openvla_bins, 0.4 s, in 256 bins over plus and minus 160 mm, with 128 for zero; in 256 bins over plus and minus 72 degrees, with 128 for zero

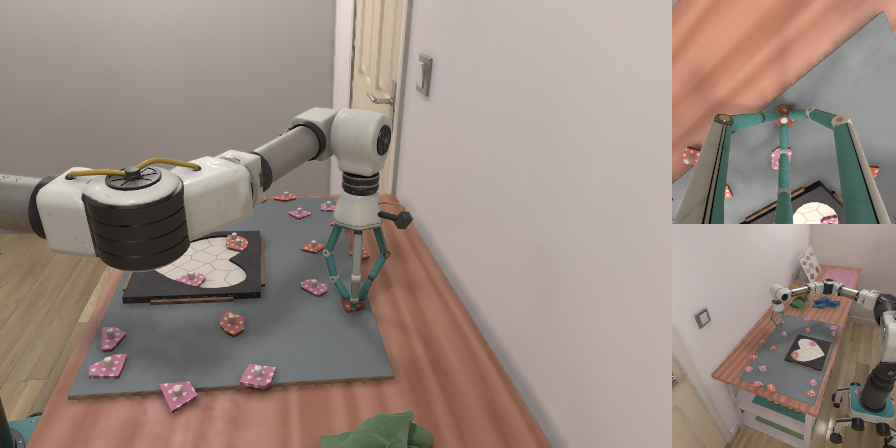R 32 128 938, -4 91 42, -88 17 -44, 16, tips 0 -14 199, 12 7 199, -13 7 199. Base. Camera 535, 4 -91 -42

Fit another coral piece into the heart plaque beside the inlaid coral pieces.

128 128 128 128 128 128 0 128 137 125 119 122 124 138 122 124 128 128 128
